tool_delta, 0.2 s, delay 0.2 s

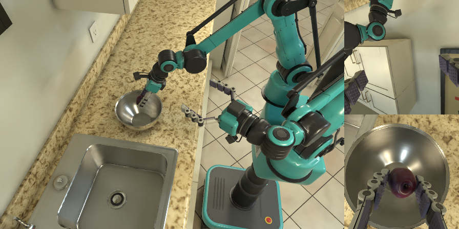R -139 798 705, -47 88 2, 4 0 100, 45. L 70 513 478, -71 7 70, -69 9 -72, 116. Camera 1981, 0 79 62, 100 0 0

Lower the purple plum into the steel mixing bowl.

R491497535500497499495 L500500500500500500500
